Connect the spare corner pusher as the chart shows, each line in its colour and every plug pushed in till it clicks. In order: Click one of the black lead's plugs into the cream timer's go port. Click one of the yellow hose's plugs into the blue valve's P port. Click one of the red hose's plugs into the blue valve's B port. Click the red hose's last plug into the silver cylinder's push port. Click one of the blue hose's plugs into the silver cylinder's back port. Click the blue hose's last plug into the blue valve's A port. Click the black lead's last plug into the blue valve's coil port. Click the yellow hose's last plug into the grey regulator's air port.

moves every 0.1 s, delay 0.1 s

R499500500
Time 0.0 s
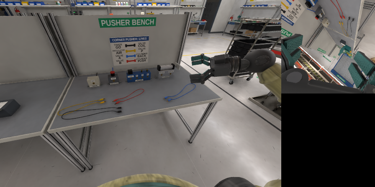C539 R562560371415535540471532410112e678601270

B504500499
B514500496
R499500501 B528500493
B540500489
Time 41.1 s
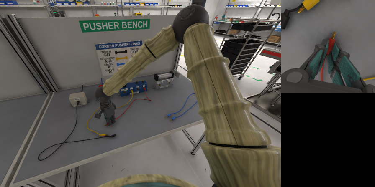C539 R451648360500600500435500576012e543512360

R512468509504503503500
R523465517511508509500e536464477
R533471524518514515500e537454466
R539476528518520517500e534456464
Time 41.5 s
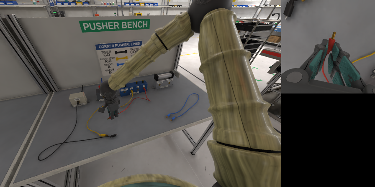C539 R458636366491599513443484581012e552502354

R541481529513523515500e532469471
R544487532507525511500e536485482
R550490536501528508500e543497489
R553492537498529506500e544503492
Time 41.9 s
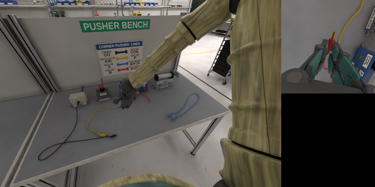C539 R478629380480592534480462590012e568489342

R553493537497529506500e542505492
R551496536498529506500e539507494
R551497537498528506500
R552499537498528507500
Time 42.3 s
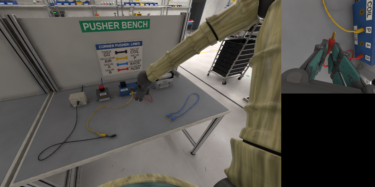C539 R501626396487592538524466591012e588491338

R552501537499529507500e531511495
R551503537499528507500e529513497
R551504538499528508500e526514498
R550506538497528507500e523516501
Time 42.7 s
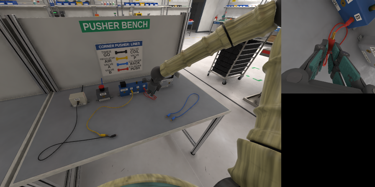C539 R524627412492591540564474572012e602496336

R548509538493528506500e520522506
R544511537485526504500e522535514
R539513534476522502500e515543523
R530515530475516501500e501540527
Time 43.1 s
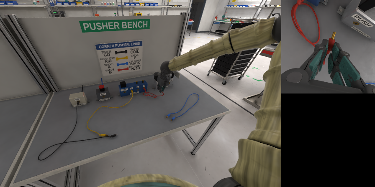C539 R545631428499597525589489543012e613507338

R521516529481510501500
R511514525489505500500
R503511520496502500500
R499506512
